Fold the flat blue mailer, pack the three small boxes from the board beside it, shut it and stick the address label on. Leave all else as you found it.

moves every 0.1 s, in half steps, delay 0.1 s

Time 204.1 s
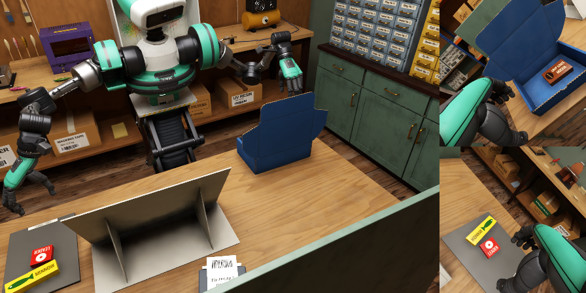C535 R361645408512599501425510434072t515503624i521591625m504591625r488591621l473593608e333615497 L560643542500600500473500596068t515495624i521412626m504412625r487411622l474413610e532653621

R489530480500514503500
R482554467497530506500
R481568460496536507500
R480570459496536507500
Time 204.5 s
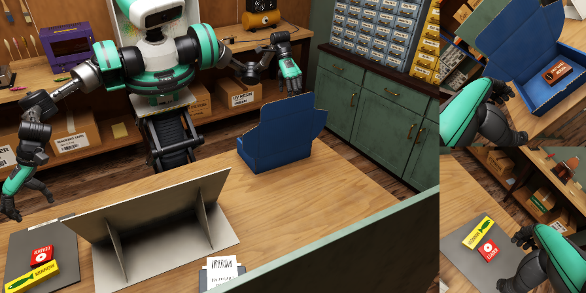C535 R359651404511599499419508442072t515503624i521590625m504591625r488591621l473593608e336617494 L559643542500600500473500596068t515495624i521412626m504412625r487411622l474413610e532653621

R478570457497536508500
R480566459497534508500
R488540473497522506500
R496514490
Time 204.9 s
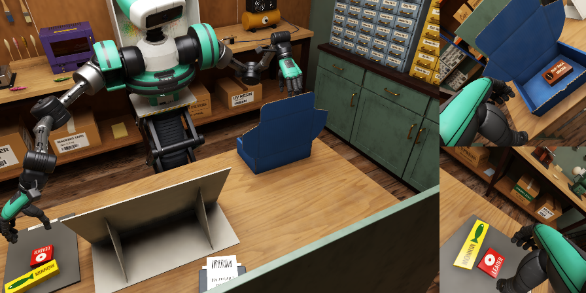C535 R354666394505600496406503466072t515503624i521590625m504591625r488591621l473593608e351622487 L560643542500600500473500596068t515495624i521412626m504412625r487411622l474413610e532653621

hold
R499500501499500501500
R499504501
R501526501
